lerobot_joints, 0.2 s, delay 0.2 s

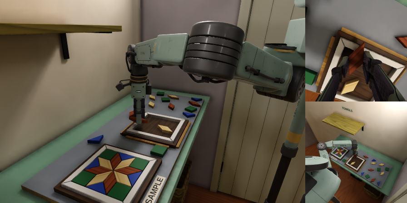R joints -64 107 93 112 75 81 -71, 681 60 828, 1 0 -100, 42 -91 0, 30. Torso joints 597. Base. Camera 371 670 1164, 36 -86 -37, -92 -39 2
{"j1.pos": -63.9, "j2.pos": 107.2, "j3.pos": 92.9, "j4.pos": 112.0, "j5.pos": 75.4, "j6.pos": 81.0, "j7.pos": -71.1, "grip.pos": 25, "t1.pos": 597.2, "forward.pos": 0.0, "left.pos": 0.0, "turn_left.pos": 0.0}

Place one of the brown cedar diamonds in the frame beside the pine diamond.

{"j1.pos": -67.2, "j2.pos": 107.5, "j3.pos": 89.5, "j4.pos": 127.4, "j5.pos": 75.6, "j6.pos": 79.9, "j7.pos": -98.6, "grip.pos": 19, "t1.pos": 596.1, "forward.pos": 0.0, "left.pos": 0.0, "turn_left.pos": 0.0}
